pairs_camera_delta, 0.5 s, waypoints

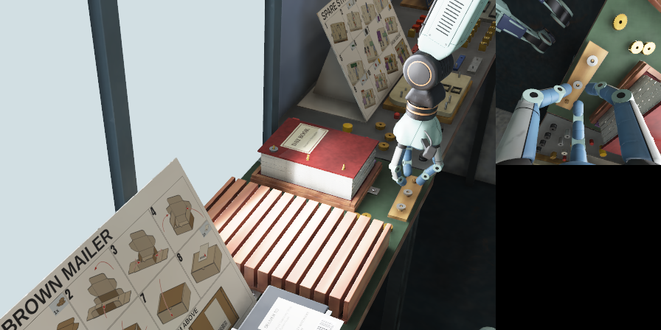R 340 23 1456, 0 83 56, -89 -26 38, 26, tips 0 -21 147, 19 10 147, -18 10 147. Base. Camera 894, 0 -83 -56

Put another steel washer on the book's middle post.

position x=+1 y=+28 z=+21 grip=+1 thumb thumb_x=+0 thumb_y=+0 thumb_z=+0 index index_x=+0 index_y=+0 index_z=+0 middle middle_x=+0 middle_y=+0 middle_z=+0
